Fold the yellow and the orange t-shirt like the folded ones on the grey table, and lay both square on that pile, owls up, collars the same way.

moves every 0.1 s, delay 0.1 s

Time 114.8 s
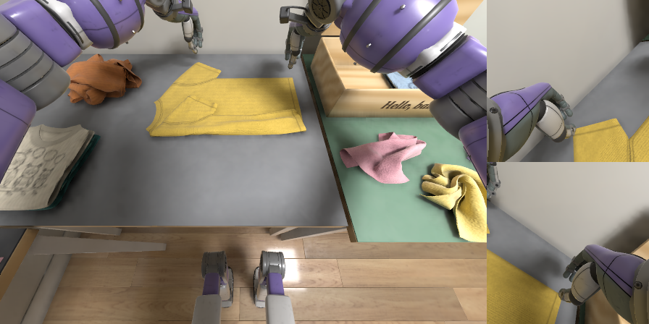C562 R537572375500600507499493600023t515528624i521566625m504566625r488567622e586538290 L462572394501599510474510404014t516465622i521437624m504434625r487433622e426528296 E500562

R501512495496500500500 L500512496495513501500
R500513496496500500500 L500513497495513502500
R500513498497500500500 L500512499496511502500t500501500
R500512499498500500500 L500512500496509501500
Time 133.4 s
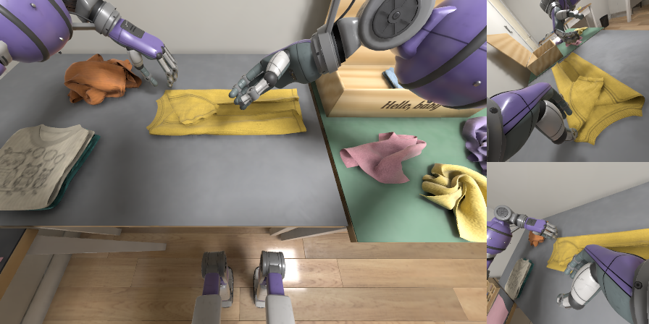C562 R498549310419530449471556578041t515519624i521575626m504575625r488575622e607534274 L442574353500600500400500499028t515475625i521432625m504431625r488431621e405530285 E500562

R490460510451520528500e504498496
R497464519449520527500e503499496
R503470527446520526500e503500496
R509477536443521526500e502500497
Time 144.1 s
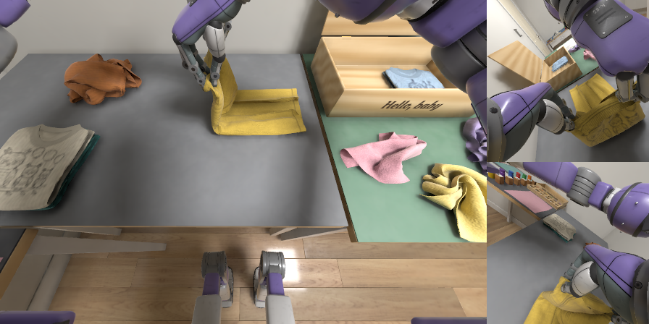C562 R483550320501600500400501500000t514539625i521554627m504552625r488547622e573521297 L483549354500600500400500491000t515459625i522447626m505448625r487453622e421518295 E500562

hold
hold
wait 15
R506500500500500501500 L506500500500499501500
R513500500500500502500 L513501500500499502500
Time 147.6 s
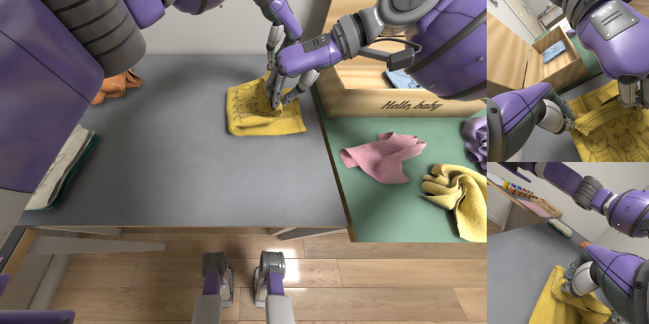C562 R522565321476597500403476500000t514540625i521554627m504552625r488547622e607538273 L522565355480598497403480484000t515459625i522447626m505448625r487453622e459518301 E500562

R514522500500500503500 L514522501500499503500
R513520500500500503500 L514520500500500503500
R510517500500500502500 L510517500500500502500
R508514501500500502500 L507514500500499502500
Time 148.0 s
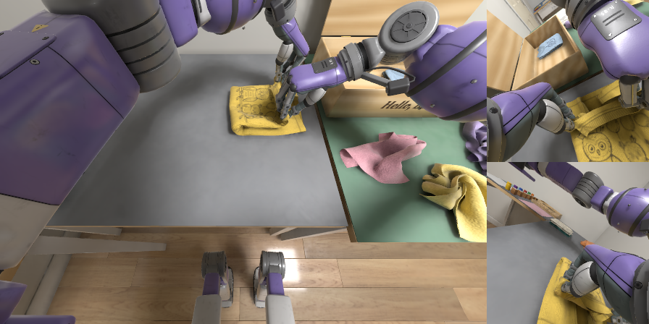C562 R528574321471596500404471500000t514540625i521554627m504552625r488547622e610542267 L528574355476597496404476483000t515459625i522447626m505448625r487453622e469522299 E500562

R504508500 L504508501
R502503500
R500500500
hold
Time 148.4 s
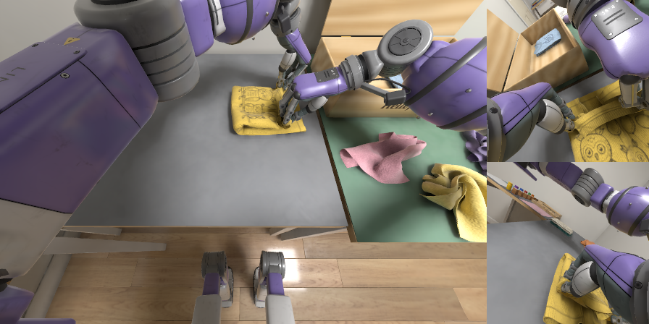C562 R530578321469595500405469500000t514540625i521554627m504552625r488547622e611544266 L530578355474597496405474482000t515459625i522447626m505448625r487453622e474524298 E500562

L500500500
hold
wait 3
R500500500500500497500t504529486i498481492m500492496r500502500 L500500500500500497500t504471486i497518492m500506497r500498500
R500500500500500494500t502510495i500499499m500504499r499511501 L500500500500500495500t502490494i498501498m499495499r500492500
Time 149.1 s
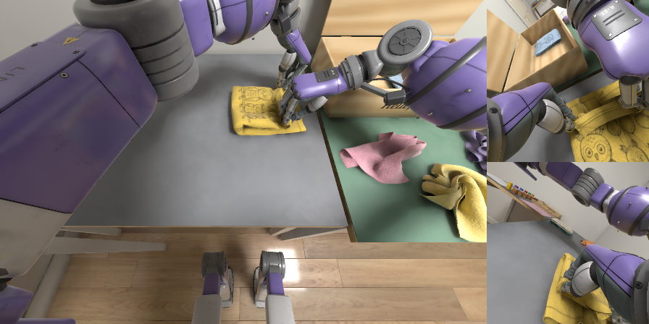C562 R530578321470595500405470500000t514540625i521554627m504552625r488547622e611544266 L530578355475597496405474482000t515459625i522447626m505448625r487453622e474524298 E500562

R499500500500500493500t501487500i499514500m500517500r499519501 L499500500501500494500t500513499i499485499m499483500r498474502
R499500500500500493500t501477501i497524501m501522501r500520500 L500500500501500493500t500522500i499482500m500486500r499475500
R500500500500500492500t501475501i498520498m500517500r501513499 L500501500501500493500t500525501i499482499m500485500r501484499
R500500500500500492500t500488500i498510499m500507500r501509499 L499501500501500493500t500513501i499490500m500491501r501494499
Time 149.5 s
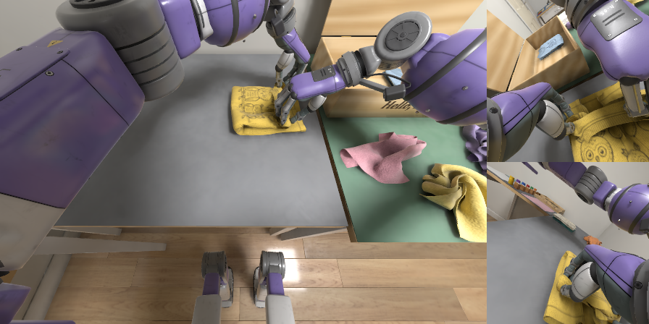C562 R530578321478598500402478500021t515530624i523566627m504568626r487565623e610542268 L530578355482598497403482482019t515469624i522435626m504434625r486431623e467525300 E500562

R499500500500500492500t500497500i499502499r500506499 L499500500501500494500i499496500m500495501
R499500500500500493500t500501500i500499500 L499500500501500494500e485503501
R500500500500500492500 L500501499501500493500t500499500i500501500
R500499500500500492500 L500501500501500493500
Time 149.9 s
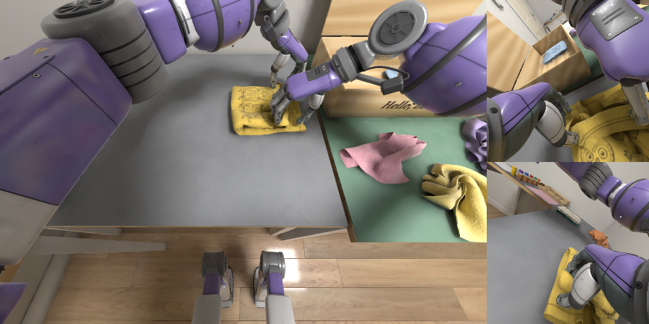C562 R530578321489599500401489500041t515518625i521575625m504575626r487574621e608540271 L530578355491600498402491482041t515482624i521425626m504426626r487425622e461527301 E500562

R499499500500500492500 L500500500501500493500
R499500500500500493500 L499500500501500494500
R500500500500500493500 L499500500501500494500
R500500500500500493500 L499501500501500494500
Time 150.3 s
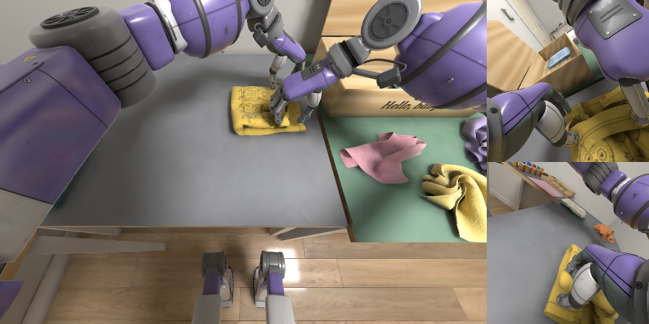C562 R531578321500600500400500500040t515519624i521574625m504575626r487575621e607538273 L531578355501600500402501482040t515481624i521426626m504426626r487425622e455530301 E500562

R500500500500500495500 L500500500501500496500
Re499496502 L500500500
hold
hold
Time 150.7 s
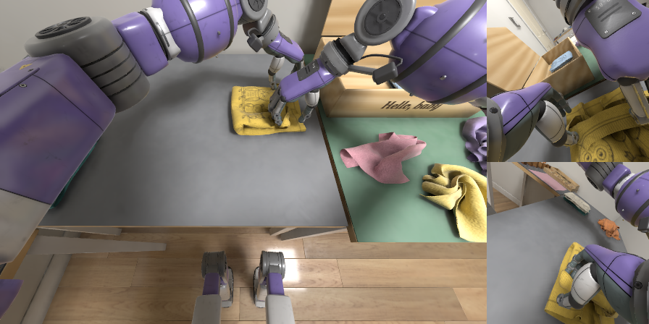C562 R531578321507600499400507500040t515519624i521574625m504575626r487575621e605537275 L531578355507600501402507482040t515481624i521426626m504426626r487425622e452532301 E500562

hold
hold
R498497501500500498500 L499496499500501498500
R497493501500500496500 L498492499501502496500
R495490501500500495500 L496490499501502494500
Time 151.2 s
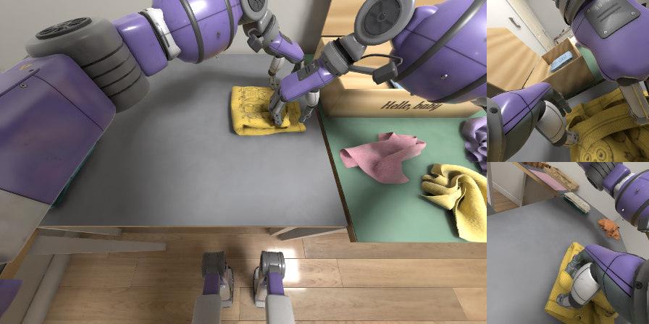C562 R531578321508600500400508500040t515519624i521574625m504575626r487575621e605536276 L531578355507600501402508482040t515481624i521426626m504426626r487425622e451532301 E500562

R494489501500500494500 L494490498501502494500
R493492501500500493500 L493492497501502493500
R492495501500500492500 L492495497501502492500
R490498501500500491500 L490498497501503491500e481508497
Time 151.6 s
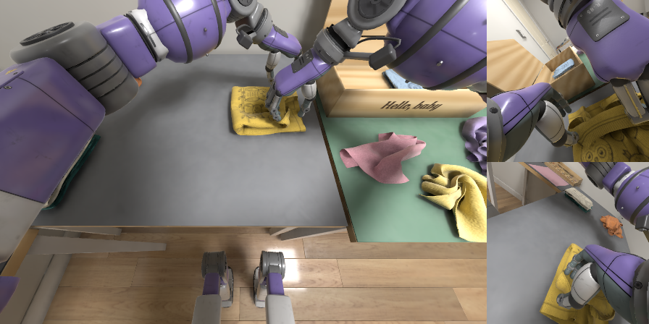C562 R529574322516599500401516500040t515519624i521574625m504575626r487575621e601534280 L529574354516599503402516485040t515481624i521426626m504426626r487425622e446534300 E500562

R489499501500499491500 L489499497501503492500
R488499500500499492500 L488499497500502493500
R489499501501500493500 L489500497500502493500
R490500500500500495500 L490501497500502494500
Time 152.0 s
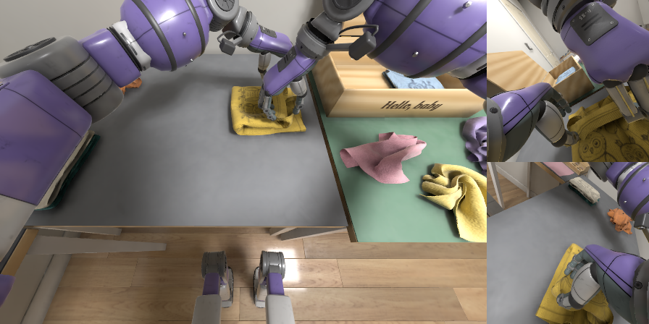C562 R525573322528596500404528499040t515519624i521574625m504575626r487575621e595531286 L525573353527596503404528489040t515481624i521426626m504426626r487425622e438537298 E500562

R491500501500500496500 L491500498501502495500
hold
R498501500500500499500 L498500500500500499500
hold
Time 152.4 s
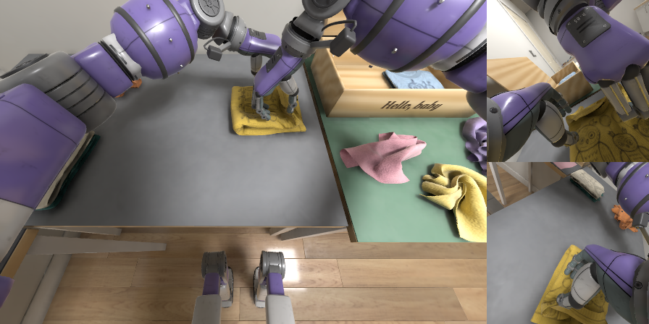C562 R522573322534594500406534499040t515519624i521574625m504575626r487575621e591530289 L522573352534594503406534492040t515481624i521426626m504426626r487425622e434540297 E500562

hold
hold
hold
hold
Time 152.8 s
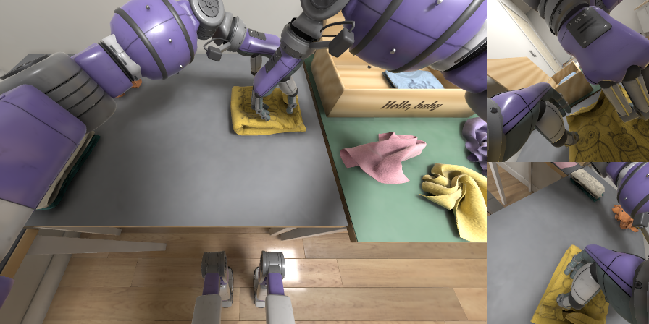C562 R522573322534594500406534499040t515519624i521574625m504575626r487575621e590530289 L522573352534594503406534491040t515481624i521426626m504426626r487425622e434541297 E500562

hold
hold
hold
hold
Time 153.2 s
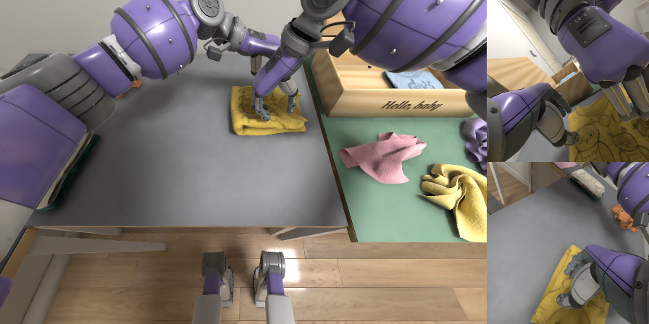C562 R522573322534594500406534499040t515519624i521574625m504575626r487575621e590530289 L522573352534594503406534491040t515481624i521426626m504426626r487425622e434541297 E500562

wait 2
R501500500 L501500500
R504499500500500502500t500495500i500505500m500505500r500505500 L504500500500500502500t500505500i500495500m500495500r500495500
R508499499500500504500 L508500501500500504500
R511500499500500505500 L511500502499500506500
R513500499500500506500e516501488 L513500503499500507500
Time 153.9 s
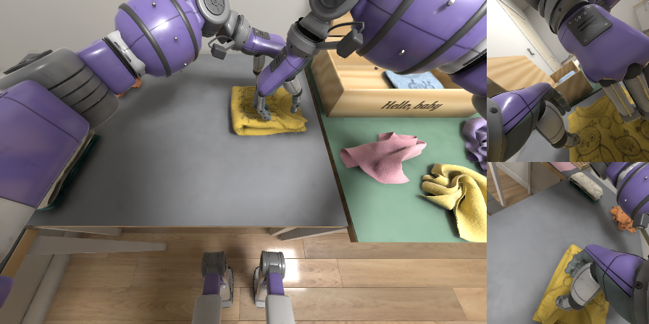C562 R524573322530595500405530499049t515515624i521579625m504579626r487579621e594531286 L524573353530595503405530491049t515485624i521421626m504421626r487420622e438539298 E500562

R514500500500500508500e518501486 L514500503499501508500
R515501499500500509500 L515500503500501509500
R515502499500500509500 L515500503500500510500
R515501500500500510500 L515500503500500510500
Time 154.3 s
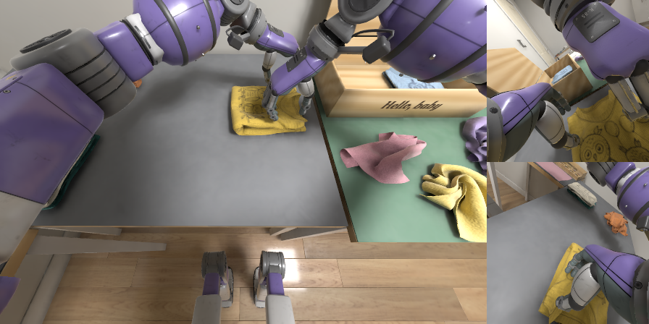C562 R529573322520598500402520499050t515514624i521579625m504580626r487580621e600532282 L529573354519598502402519492050t515485624i521421626m504421626r487420622e445535300 E500562

R515501500500500510500 L514502502499500511500
R513502500500500510500 L513502502499500511500
R511503499500500511500 L512502502499500511500
R509504499500500511500 L510503502499501511500
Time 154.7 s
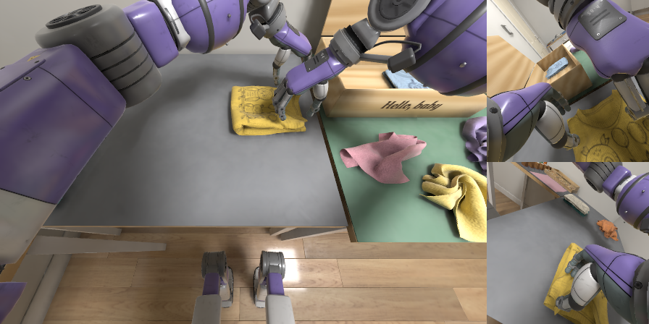C562 R534574322506600500400506499050t515514624i521579625m504580626r487580621e606534275 L534574355504600500400504492050t515486624i521421626m504421626r487420622e458529301 E500562

R507504500500500509500 L507504501500501509500
R504505501500500507500 L504505500500500507500
R502508500499500504500 L501508501500500504500
R502510500499500503500 L502510500500500503500
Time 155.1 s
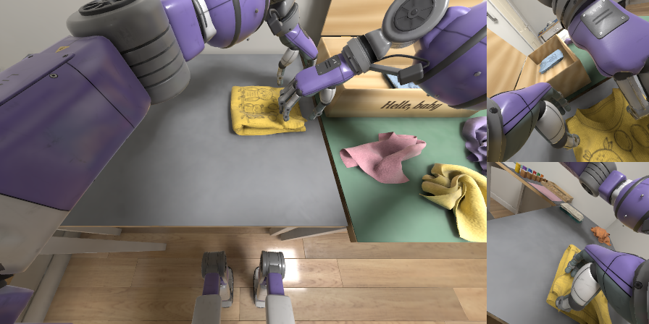C562 R536576322493600500400493499050t515514624i521579625m504580626r487580621e610537270 L536576355492600499401492492050t515486624i521421626m504421626r487420622e469526299 E500562

R502512500500500502500 L502512500500500502500
R501513500500501502500 L502512500500500502500
R501513500500500502500 L500513500
R501512500500500502500 L500512500500500501500
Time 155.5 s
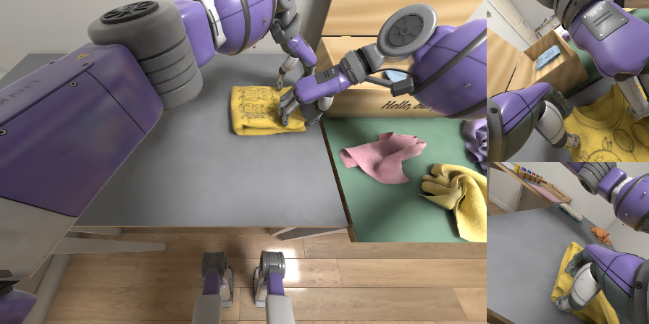C562 R537581322490600499400490500050t515514624i521579625m504580626r487580621e610540268 L537581355489599499401489492050t515486624i521421626m504421626r487420622e474528298 E500562

R500510500 L500510500500500501500
R500508500500500501500 L501508500500500501500
R500505500500500501500 L500505500
L500503500
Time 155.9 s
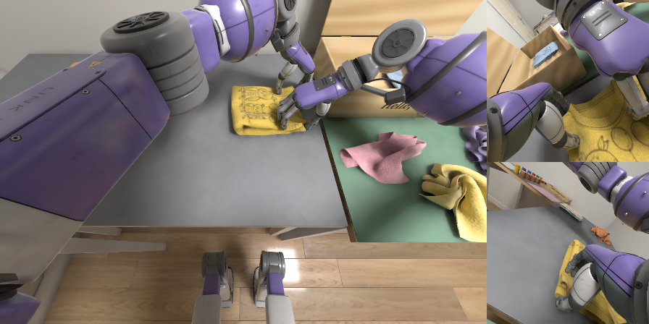C562 R537584322488599500401488500050t515514624i521579625m504579626r487580621e611542267 L537584355488599499401488492050t515486624i521421625m504421625r487420622e476530297 E500562

hold
Rm500500499
Rt500504500i500497500m500497500r500497500 Lt500496500i500503500m500503500r500503500
R499503500500500501500t500506500i500495500m500495500r500495500 L499502500500500501500t500493500i500505500m500505500r500505500
R498503500i500495500 L497502500500500502500m500505500r500505500
R497503499500500502500i500495500m500495500r500495500 L496502501499500503500t500495500i500505500m500505500r500506500
